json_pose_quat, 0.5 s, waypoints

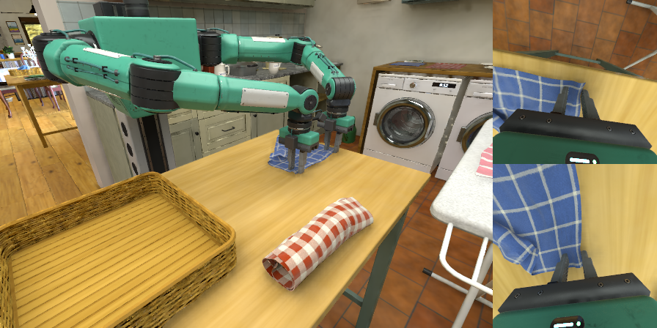R 579 191 13, 0 -1 -100, 100 3 0, 26. L 575 400 13, -1 0 -100, 100 3 -1, 26. Base. Camera 985 -371 380, -67 59 -46, 67 74 -3
{"right": {"position": [0.579, 0.191, 0.013], "rotation": [0.004, 0.695, 0.719, -0.001], "gripper": 0.026}, "left": {"position": [0.575, 0.400, 0.013], "rotation": [0.004, -0.697, -0.718, 0.003], "gripper": 0.026}, "base": [0.000, 0.000, 0.000]}

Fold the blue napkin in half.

{"right": {"position": [0.580, 0.192, 0.010], "rotation": [0.005, 0.695, 0.719, 0.000], "gripper": 0.010}, "left": {"position": [0.576, 0.400, 0.010], "rotation": [0.000, -0.696, -0.718, 0.005], "gripper": 0.007}}
